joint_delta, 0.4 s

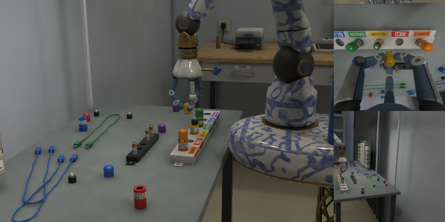R joints -37 6 -40 134 6 41 -67, 366 -7 129, 1 0 -100, 51 86 0, 22, tips 0 -18 146, 17 10 145, -16 10 146. Torso joints 508. Base. Camera 61 1266 489, 27 -92 -28, -96 -28 -2

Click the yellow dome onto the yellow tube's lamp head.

R550506480524504474426485t500511495i485493492m515491492 B500500500
